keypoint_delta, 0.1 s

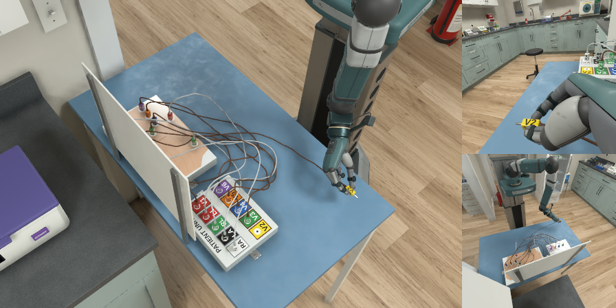R 329 1128 642, 47 65 -59, -76 -3 -64, 1, tips 15 35 123, 16 59 124, 6 44 64. Base. Camera 1199, 1 83 55, 100 -1 0

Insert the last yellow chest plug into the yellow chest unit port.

R480452474465535519475530522t501511496i501489496m500501499 B500500500
